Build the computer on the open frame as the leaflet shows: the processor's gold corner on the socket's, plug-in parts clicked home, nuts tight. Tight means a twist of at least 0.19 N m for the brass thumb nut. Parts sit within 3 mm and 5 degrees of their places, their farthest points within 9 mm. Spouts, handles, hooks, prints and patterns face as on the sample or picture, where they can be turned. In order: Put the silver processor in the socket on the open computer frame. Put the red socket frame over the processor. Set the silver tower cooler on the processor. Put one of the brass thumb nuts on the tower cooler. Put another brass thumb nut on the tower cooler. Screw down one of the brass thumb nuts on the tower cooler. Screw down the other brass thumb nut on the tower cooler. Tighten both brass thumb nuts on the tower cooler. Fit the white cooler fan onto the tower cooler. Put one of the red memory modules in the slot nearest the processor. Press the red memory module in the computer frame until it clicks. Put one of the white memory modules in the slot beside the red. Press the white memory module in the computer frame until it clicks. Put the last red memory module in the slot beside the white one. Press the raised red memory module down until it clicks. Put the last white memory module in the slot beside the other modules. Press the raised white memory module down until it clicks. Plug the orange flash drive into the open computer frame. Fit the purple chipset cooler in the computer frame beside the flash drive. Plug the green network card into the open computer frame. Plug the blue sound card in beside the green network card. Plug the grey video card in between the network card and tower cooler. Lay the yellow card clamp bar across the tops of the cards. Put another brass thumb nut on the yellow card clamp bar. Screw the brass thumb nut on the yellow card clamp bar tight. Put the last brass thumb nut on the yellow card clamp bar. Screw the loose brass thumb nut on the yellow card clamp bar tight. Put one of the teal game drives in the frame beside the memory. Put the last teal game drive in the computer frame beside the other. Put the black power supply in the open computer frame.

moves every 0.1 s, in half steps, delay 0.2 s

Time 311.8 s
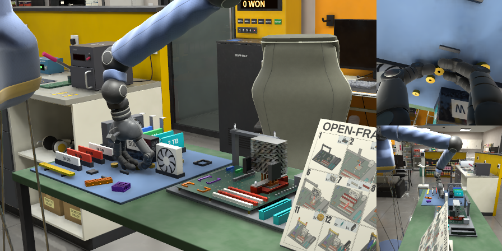C513 R452643689520597512420509560010t500480659i515506658m485520660e519504643

R497488500
R497482500t500508496i500499500m500490496
R497478498
R497474498
R498478499
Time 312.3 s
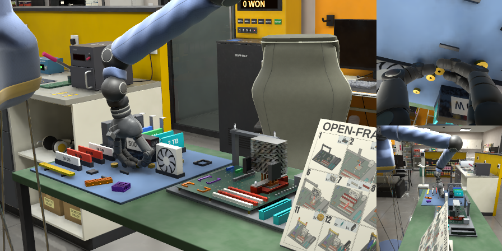C513 R452641690520597513421508560008t500481659i515503657m485520661e520503643

R498486499
hold
hold
R497498500
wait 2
R496498499
hold
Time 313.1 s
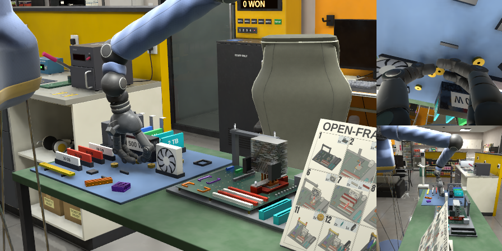C513 R452638690520597512420509560007t500482659i515503657m485520661e520501643

hold
hold
R510492473e523490479
R526486445e538488458
R538482418e556486437
R543482405e560490425
